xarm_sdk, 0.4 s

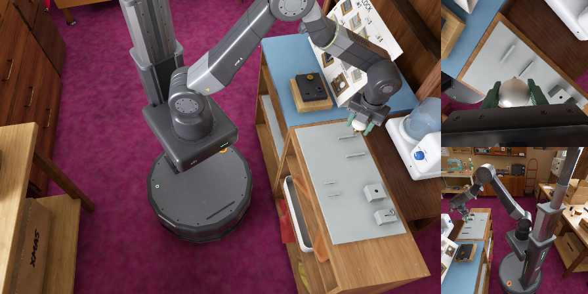R 424 431 145, 0 0 -100, 94 34 0, 50. Base. Camera 714 -267 1044, -46 26 -85, 55 84 -4
arm.set_servo_cartesian([424.1, 430.9, 145.0, 179.8, 0.1, 109.7])
arm.set_gripper_position(390)
base.move(0.0, 0.0, 0.0)

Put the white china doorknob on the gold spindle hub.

arm.set_servo_cartesian([325.4, 462.0, 146.8, 180.0, 0.0, 109.6])
arm.set_gripper_position(314)
